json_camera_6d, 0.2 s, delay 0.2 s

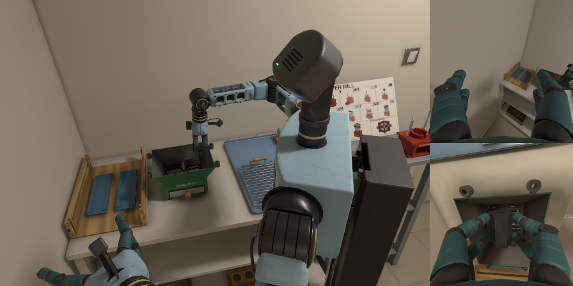R -62 14 1251, -3 79 62, 12 61 -78, 33, tips 19 -24 131, 19 24 131, -19 24 131, -19 -24 131. L -202 180 495, -68 -16 72, 69 -48 55, 112, tips 19 66 131, 19 -66 131, -19 -66 131, -19 66 131. Base. Camera 897, -6 -84 -54
{"right": {"position": [-0.062, 0.014, 1.251], "rotation": [0.992, -0.053, 0.110, 0.120, 0.614, -0.780], "gripper": 0.033, "thumb": [0.019, -0.024, 0.131], "index": [0.019, 0.024, 0.131], "middle": [-0.019, 0.024, 0.131], "ring": [-0.019, -0.024, 0.131]}, "left": {"position": [-0.202, 0.180, 0.495], "rotation": [-0.255, -0.863, -0.437, 0.688, -0.479, 0.545], "gripper": 0.112, "thumb": [0.019, 0.066, 0.131], "index": [0.019, -0.066, 0.131], "middle": [-0.019, -0.066, 0.131], "ring": [-0.019, 0.066, 0.131]}, "base": [0.000, 0.000, 0.000]}

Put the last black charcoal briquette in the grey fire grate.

{"right": {"position": [-0.090, 0.072, 1.252], "rotation": [0.979, -0.157, 0.132, 0.196, 0.523, -0.830], "gripper": 0.018, "thumb": [0.019, -0.020, 0.130], "index": [0.019, 0.016, 0.129], "middle": [-0.019, 0.017, 0.129], "ring": [-0.019, -0.016, 0.129]}, "left": {"position": [-0.202, 0.181, 0.494], "rotation": [-0.254, -0.863, -0.437, 0.688, -0.479, 0.545], "gripper": 0.112, "thumb": [0.019, 0.066, 0.131], "index": [0.019, -0.066, 0.131], "middle": [-0.019, -0.066, 0.131], "ring": [-0.019, 0.066, 0.131]}, "base": [0.000, 0.000, 0.000]}
